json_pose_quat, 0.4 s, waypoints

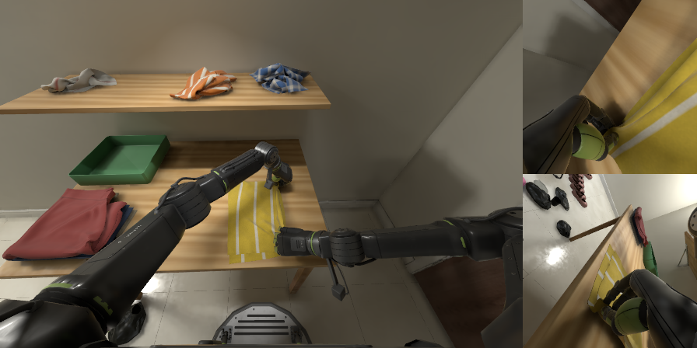R 336 -77 31, 47 7 -88, -6 100 5, 0, tips 17 45 121, 20 60 125, 3 49 126, -13 51 122, -29 53 110. L 602 -69 28, 29 25 -92, -5 97 25, 0, tips 18 -45 122, 20 -59 127, 4 -55 125, -13 -52 122, -29 -54 110. Base. Head 0 46. Camera 104 -2 605, 69 0 -72, 0 -100 0
{"right": {"position": [0.336, -0.077, 0.031], "rotation": [0.244, -0.020, 0.969, 0.033], "gripper": 0.000, "thumb": [0.017, 0.045, 0.121], "index": [0.020, 0.060, 0.125], "middle": [0.003, 0.049, 0.126], "ring": [-0.013, 0.051, 0.122], "little": [-0.029, 0.053, 0.110]}, "left": {"position": [0.602, -0.069, 0.028], "rotation": [0.151, -0.006, 0.980, 0.128], "gripper": 0.000, "thumb": [0.018, -0.045, 0.122], "index": [0.020, -0.059, 0.127], "middle": [0.004, -0.055, 0.125], "ring": [-0.013, -0.052, 0.122], "little": [-0.029, -0.054, 0.110]}, "base": [0.000, 0.000, 0.000], "head": [-0.001, 0.800]}

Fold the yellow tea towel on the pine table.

{"right": {"position": [0.336, -0.086, 0.036], "gripper": 0.053, "thumb": [0.015, 0.013, 0.125], "index": [0.021, 0.082, 0.125], "middle": [0.004, 0.081, 0.126], "ring": [-0.013, 0.081, 0.122], "little": [-0.029, 0.081, 0.110]}, "left": {"position": [0.602, -0.078, 0.032], "gripper": 0.053, "thumb": [0.015, -0.013, 0.125], "index": [0.021, -0.082, 0.125], "middle": [0.004, -0.080, 0.125], "ring": [-0.013, -0.079, 0.122], "little": [-0.028, -0.083, 0.109]}}
